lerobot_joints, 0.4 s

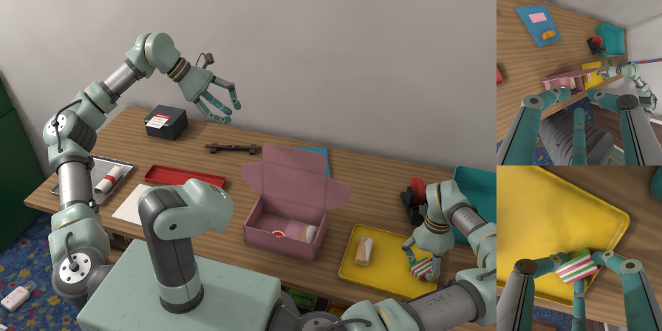R joints 90 54 -103 84 -116 92 -79, 533 -387 23, 0 0 -100, -15 -99 0, 43, tips 0 -29 147, 26 15 146, -26 15 146. L joints 106 42 -77 76 -86 95 -56, 584 156 366, 18 -67 -72, 31 -65 69, 30, tips 0 23 147, 20 -12 147, -20 -11 146. Torso joints 284. Base. Camera -327 -280 1017, 71 31 -64, 36 -93 -5
{"right_j1.pos": 90.1, "right_j2.pos": 54.0, "right_j3.pos": -102.6, "right_j4.pos": 83.9, "right_j5.pos": -116.3, "right_j6.pos": 92.5, "right_j7.pos": -79.3, "right_grip.pos": 30, "right_thumb_x.pos": 0.0, "right_thumb_y.pos": -28.9, "right_thumb_z.pos": 146.7, "right_index_x.pos": 25.8, "right_index_y.pos": 15.5, "right_index_z.pos": 146.4, "right_middle_x.pos": -25.7, "right_middle_y.pos": 14.6, "right_middle_z.pos": 146.4, "left_j1.pos": 105.8, "left_j2.pos": 42.0, "left_j3.pos": -76.7, "left_j4.pos": 75.8, "left_j5.pos": -86.3, "left_j6.pos": 95.3, "left_j7.pos": -56.2, "left_grip.pos": 21, "left_thumb_x.pos": 0.0, "left_thumb_y.pos": 23.0, "left_thumb_z.pos": 146.7, "left_index_x.pos": 20.3, "left_index_y.pos": -11.8, "left_index_z.pos": 146.8, "left_middle_x.pos": -20.0, "left_middle_y.pos": -11.4, "left_middle_z.pos": 146.5, "t1.pos": 283.5, "forward.pos": 0.0, "left.pos": 0.0, "turn_left.pos": 0.0}

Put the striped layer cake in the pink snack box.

{"right_j1.pos": 90.9, "right_j2.pos": 54.1, "right_j3.pos": -102.7, "right_j4.pos": 84.0, "right_j5.pos": -116.3, "right_j6.pos": 93.4, "right_j7.pos": -79.7, "right_grip.pos": 19, "right_thumb_x.pos": 0.0, "right_thumb_y.pos": -24.7, "right_thumb_z.pos": 145.1, "right_index_x.pos": 19.0, "right_index_y.pos": 11.1, "right_index_z.pos": 144.1, "right_middle_x.pos": -19.1, "right_middle_y.pos": 11.5, "right_middle_z.pos": 144.2, "left_j1.pos": 105.8, "left_j2.pos": 42.1, "left_j3.pos": -76.7, "left_j4.pos": 75.8, "left_j5.pos": -86.3, "left_j6.pos": 95.2, "left_j7.pos": -56.1, "left_grip.pos": 21, "left_thumb_x.pos": 0.0, "left_thumb_y.pos": 23.8, "left_thumb_z.pos": 146.4, "left_index_x.pos": 20.1, "left_index_y.pos": -11.3, "left_index_z.pos": 146.1, "left_middle_x.pos": -20.1, "left_middle_y.pos": -11.3, "left_middle_z.pos": 146.1, "t1.pos": 283.5, "forward.pos": 0.0, "left.pos": -0.2, "turn_left.pos": 0.0}
